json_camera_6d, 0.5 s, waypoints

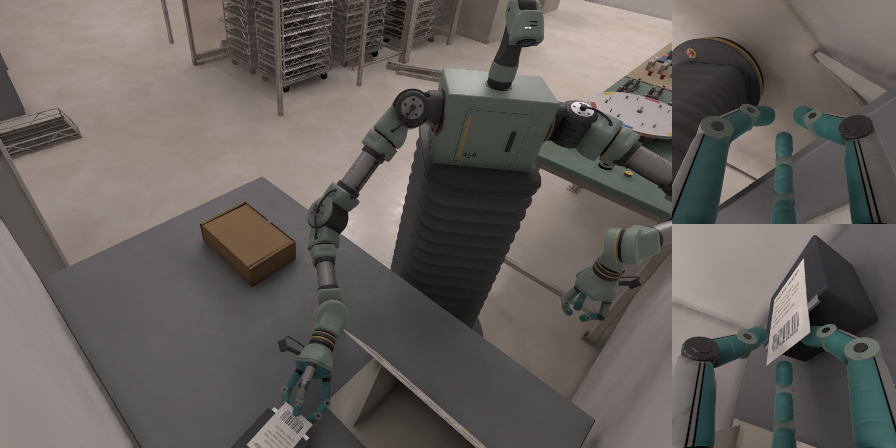R -80 404 895, -29 75 -60, 0 62 78, 36, tips 0 -26 146, 23 13 147, -22 13 147. L 624 225 1082, -5 74 67, 49 60 -63, 21, tips 0 19 146, 16 -9 147, -16 -9 146. Base. Camera 976, 5 -74 -67
{"right": {"position": [-0.080, 0.404, 0.895], "rotation": [-0.957, -0.227, 0.182, 0.001, 0.624, 0.782], "gripper": 0.036, "thumb": [0.000, -0.026, 0.146], "index": [0.023, 0.013, 0.147], "middle": [-0.022, 0.013, 0.147]}, "left": {"position": [0.624, 0.225, 1.082], "rotation": [0.871, -0.290, 0.395, 0.487, 0.602, -0.633], "gripper": 0.021, "thumb": [0.000, 0.019, 0.146], "index": [0.016, -0.009, 0.147], "middle": [-0.016, -0.009, 0.146]}, "base": [0.000, 0.000, 0.000]}

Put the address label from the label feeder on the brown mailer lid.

{"right": {"position": [-0.080, 0.404, 0.895], "rotation": [-0.957, -0.228, 0.182, 0.000, 0.623, 0.783], "gripper": 0.022, "thumb": [0.000, -0.018, 0.146], "index": [0.015, 0.009, 0.147], "middle": [-0.016, 0.009, 0.147]}, "left": {"position": [0.624, 0.225, 1.082], "rotation": [0.871, -0.290, 0.396, 0.487, 0.602, -0.632], "gripper": 0.022, "thumb": [0.000, 0.019, 0.146], "index": [0.016, -0.010, 0.147], "middle": [-0.017, -0.010, 0.147]}, "base": [0.000, 0.000, 0.000]}
